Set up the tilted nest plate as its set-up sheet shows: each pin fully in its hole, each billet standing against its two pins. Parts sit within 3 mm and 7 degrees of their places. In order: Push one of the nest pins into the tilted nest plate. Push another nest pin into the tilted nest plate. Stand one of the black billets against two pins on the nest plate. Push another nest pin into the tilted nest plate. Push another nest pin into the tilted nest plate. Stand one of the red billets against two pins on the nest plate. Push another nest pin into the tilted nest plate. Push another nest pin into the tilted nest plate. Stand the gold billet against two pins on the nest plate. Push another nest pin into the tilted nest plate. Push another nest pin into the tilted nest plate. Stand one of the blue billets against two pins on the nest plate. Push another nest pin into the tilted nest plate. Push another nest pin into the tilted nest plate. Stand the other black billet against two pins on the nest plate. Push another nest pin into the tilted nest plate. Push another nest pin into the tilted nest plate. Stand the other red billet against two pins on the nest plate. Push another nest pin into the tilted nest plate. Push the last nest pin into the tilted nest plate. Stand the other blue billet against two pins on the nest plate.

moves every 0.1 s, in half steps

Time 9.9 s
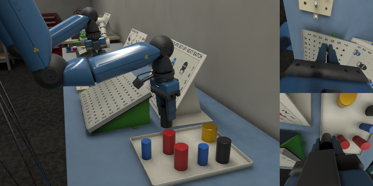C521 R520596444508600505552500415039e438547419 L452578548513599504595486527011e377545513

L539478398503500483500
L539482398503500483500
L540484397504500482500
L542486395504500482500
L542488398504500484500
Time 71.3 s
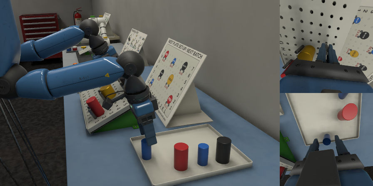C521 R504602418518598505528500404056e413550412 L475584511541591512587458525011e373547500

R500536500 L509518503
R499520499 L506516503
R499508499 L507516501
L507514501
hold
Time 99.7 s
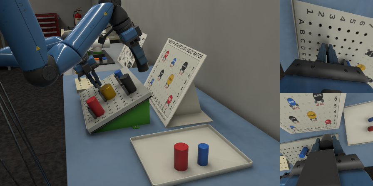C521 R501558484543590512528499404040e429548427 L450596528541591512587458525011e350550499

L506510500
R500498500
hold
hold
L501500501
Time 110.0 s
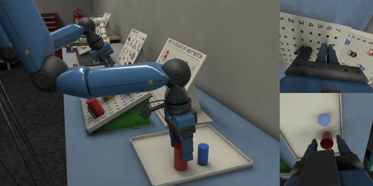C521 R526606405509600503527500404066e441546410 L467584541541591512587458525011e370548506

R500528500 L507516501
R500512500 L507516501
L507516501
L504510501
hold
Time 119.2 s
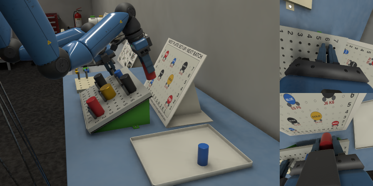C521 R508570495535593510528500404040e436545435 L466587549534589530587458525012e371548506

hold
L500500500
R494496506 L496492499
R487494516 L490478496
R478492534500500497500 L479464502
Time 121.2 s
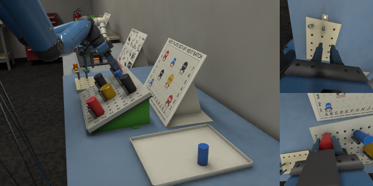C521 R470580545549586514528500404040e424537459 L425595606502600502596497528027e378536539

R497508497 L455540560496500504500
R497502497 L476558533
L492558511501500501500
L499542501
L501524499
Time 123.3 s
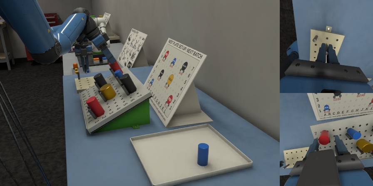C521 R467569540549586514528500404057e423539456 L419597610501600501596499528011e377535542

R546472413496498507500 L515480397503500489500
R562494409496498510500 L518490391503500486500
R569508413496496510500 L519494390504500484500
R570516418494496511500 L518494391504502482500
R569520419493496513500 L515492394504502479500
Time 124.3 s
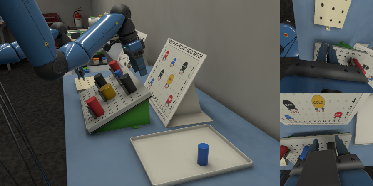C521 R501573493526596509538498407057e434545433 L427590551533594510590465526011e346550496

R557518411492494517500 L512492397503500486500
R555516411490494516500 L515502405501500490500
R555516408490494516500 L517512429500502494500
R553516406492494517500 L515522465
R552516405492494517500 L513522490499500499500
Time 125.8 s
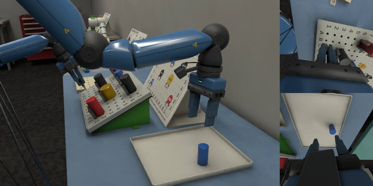C521 R542587414487599493551501414057e469532414 L431593530541591511587458525011e334548492

R515532467497500500500
R506524489
R501510499
hold
hold
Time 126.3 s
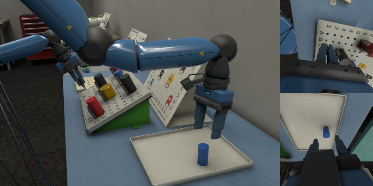C521 R544592409487599492551500414057e471530413 L431593530541591511587458525011e334548492

hold
R500522500 L506514503
R500544500 L511528506
R501552501 L514530506
R501550501 L511524503
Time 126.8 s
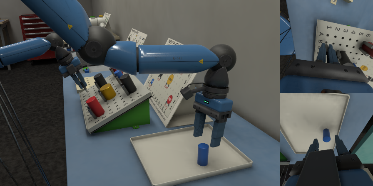C521 R544600409487599492551500414057e473529413 L433598531541591511587458525011e336549493

R499542501 L509520503
R499528499 L507516501
R499512499 L507516501
L507516501
L504510501
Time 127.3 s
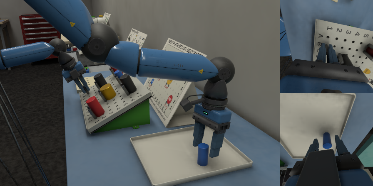C521 R544607409487599492551500414057e474528413 L436603531541591512587458525011e338549494

hold
hold
L500500500
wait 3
R500500500500500500460 L500500500500500500516
R500500500500500500460
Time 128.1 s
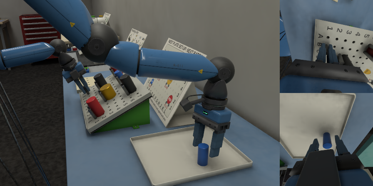C521 R544607409487599492551500414057e474528413 L436603531541591512587458525011e338549494

R500498500500500500460
hold
R500500500500500500460
R500500500500500500462
hold
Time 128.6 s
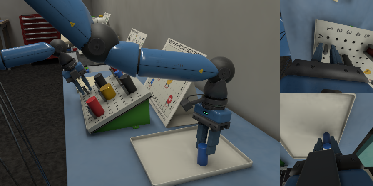C521 R544607409487599492551500414029e474528413 L436603531541591511587458525027e338549494

hold
R500496500 L497494500
R500484500 L493482499
R500470500 L484470504
R500456500 L475462520
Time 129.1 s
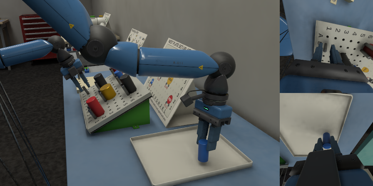C521 R544602409487599492551500414029e473529413 L433599532541591512587458525027e337549493

R499450499 L468466544499500504500
R500456500 L469486571497500509500
R500468500 L474504592497500511500
R501484501 L475512599497500514500
L475512599496500516500
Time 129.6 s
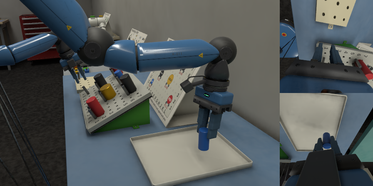C521 R544594409487599492551500414029e471530413 L426597554532594509591466526027e346550495

L472512596496500518500
L469508596494500520500
L469504596496500521500
L469500596496500521500
L469498596494498520500
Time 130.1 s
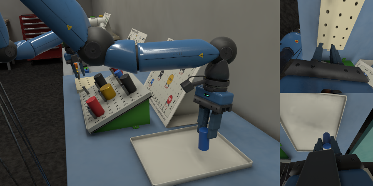C521 R544594409487599492551500414029e472530413 L418599581515599503595485527027e361549512

L468496598496498518500
L468492595497500517500
L468492595497500514500
L468500595497500511500
L472518582500500508500
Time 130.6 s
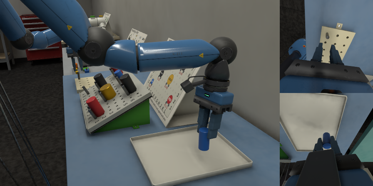C521 R544594409487599492551500414029e472530413 L409599607501600500596499528027e370540535

L482544550501500504500
L493556521
R499498499 L499546504
L501528499
hold
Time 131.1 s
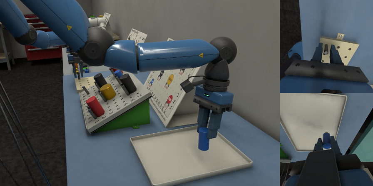C521 R544594409487599492551500414029e471530413 L408610612500600500596500528027e372537542

L500502500500500500500
hold
hold
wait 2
L499498499500500500473
hold
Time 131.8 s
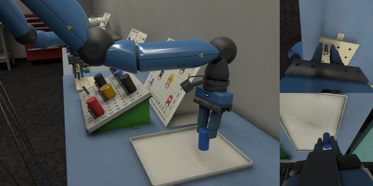C521 R544594409487599492551500414029e471530413 L408610612500600500596500528027e372537542

L500500500
hold
hold
hold
R496498501 L500492500
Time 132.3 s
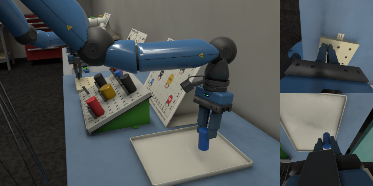C521 R544594409487599492551500414029e471530413 L408610612500600500596500528011e372537542

R486496509 L500476500
R469494520 L499460496
R445492533501500499500 L501442487
R425488544 L507442467500500497500
R414486550501502499500 L517460438501500493500
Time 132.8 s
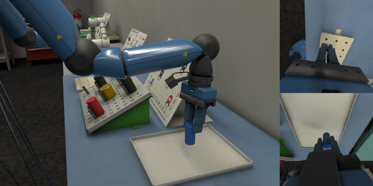C521 R533592416488599492551499414029e460538415 L409598609501600500596499528011e371539538

R411486556503502497500 L525482412503500491500
R410486557503502497500 L528496404503500489500
R410486560503504497500 L529500402503500483500
R413486563503506494500 L529500402504500479500
R414486564504506493500 L528496404504500479500
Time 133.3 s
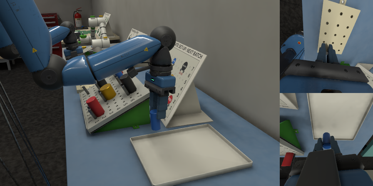C521 R509588433493600495548499413029e437547418 L416596583514599504595485528011e362548516

R414484564504504493500 L526492405506500477500
R416484566504504493500 L525488404507500479500
R418484568504506493500 L523486402506500480500
R420484570506506491500 L524484405506500480500
R421484571506506491500 L522482407504502482500
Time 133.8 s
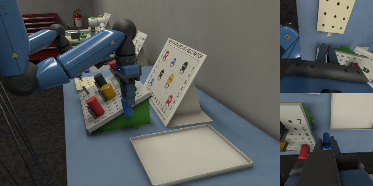C521 R486584451502600498544497410029e419550415 L423592557533594510590466526011e347550496

R424484571506506491500 L522484409503502486500
R430484571507506493500 L524492416501500490500
R442484564506506494500 L522504435500500494500
R459488550504504496500 L518516465
R476494533503502497500 L514518489499500499500
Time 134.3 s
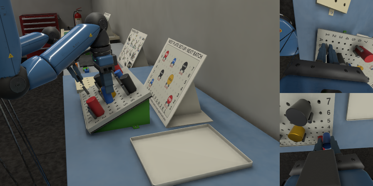C521 R469580468509600502539498408029e414550412 L428592537540591512587458525011e336549491

R490498516 L507510499
hold
hold
hold
L506514503
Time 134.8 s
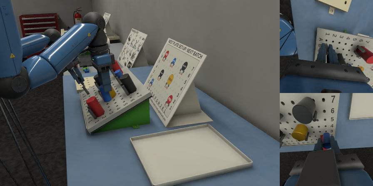C521 R468580470509600502539499408029e414550412 L429593537541591511587458525011e336549491

L513530504
L516532504
L513526504
L509520503
L507516501
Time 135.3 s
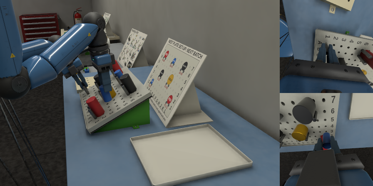C521 R468580470509600502539498408029e414550412 L432601538540591511587458525011e339549493

L507514501
L507514501
L504510501
hold
hold
L500500500
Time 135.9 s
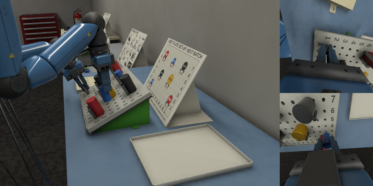C521 R467580470509600502539499408029e414550412 L434603538541591512587458525011e340549493

hold
hold
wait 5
L500500500500500500516
hold
hold
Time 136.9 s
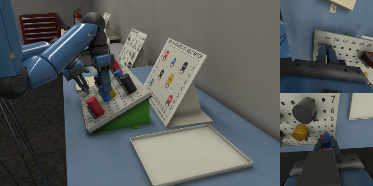C521 R468580470509600502539498408029e414550412 L434603538541591512587458525012e340549493

hold
hold
hold
R497498503 L499496499
R490498510 L494486497
R479494521 L486474500
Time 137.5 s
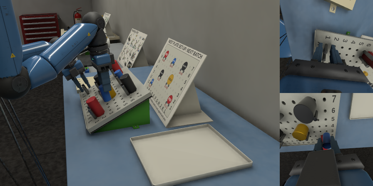C521 R467580471509600502539498408029e414550412 L433602538541591512587458525027e339549493

R461490543501502499500 L473460513
R447488560501502496500 L462454530
R437488572503504494500 L454468558
R435488582503504494500 L450482579
R440492587504504493500 L450486588
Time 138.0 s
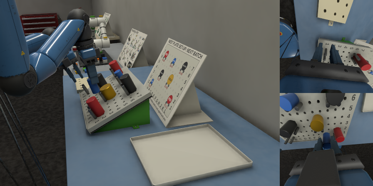C521 R453577488514599503536498407029e417550418 L423593550541591511587458525027e340549490

R444496591506506491500 L450486585
R450500594506506491500 L452486577
R457504598506506491500 L457484567
R464510599506506491500 L468488547
R471516601506506491500 L480494526
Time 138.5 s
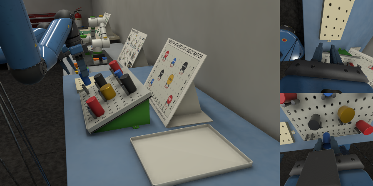C521 R440578514523597506531499405029e417547436 L411589569541591511587458525027e348550494

R477526601504504493500 L492496511
R482536592504502496500
R493548567
R503556537503502500500
R507548516
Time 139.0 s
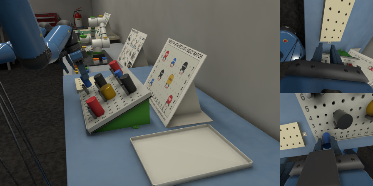C521 R436589535527596507528499404029e416541451 L410589571541591511587458525027e348550495

R506534503
R504522499
R501516499500500497500
hold
hold
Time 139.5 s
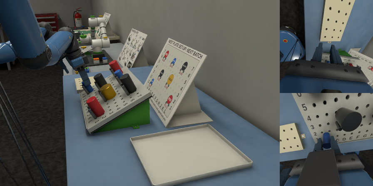C521 R437595536529596508527500404029e416541451 L410589570541591512587458525027e348550495

R501504499
hold
hold
R500500500
hold
hold
L500500500
hold
R500498500
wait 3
R500500500500500500535
hold
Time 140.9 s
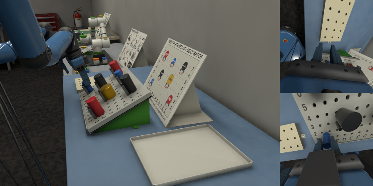C521 R437595536528596508528500404029e416541451 L410589571541591512587458525027e348550495

hold
hold
hold
hold
hold
hold
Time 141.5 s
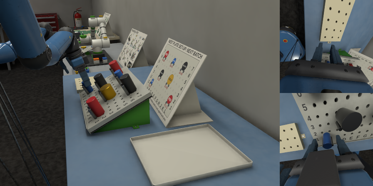C521 R437595536528596508528500404064e416541451 L410589571541591511587458525027e348550495

R497496497
R493486496
R487468496501500501500
R482442493506500500500
R484420490511500497500
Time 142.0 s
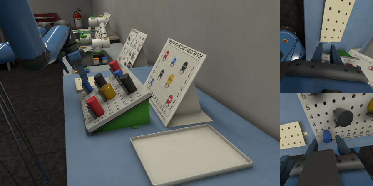C521 R434585534528595511528503404064e415542450 L410589571541591511587458525027e348550495

R506406489520500497500
R524402487527500496500
R530404487527500496500
R527416487520500497500
R518440490510500499500
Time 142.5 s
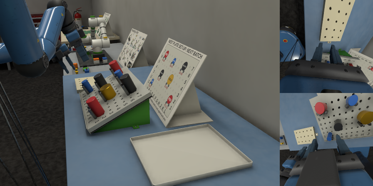C521 R439561531531590530528522407064e416545443 L410589571541591512587458525027e348550495

R511466494
R504484499501500499500
hold
hold
hold
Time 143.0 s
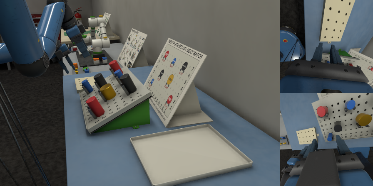C521 R440557530531590531528523407064e416545443 L410589571541591511587458525027e348550495

hold
hold
hold
hold
hold
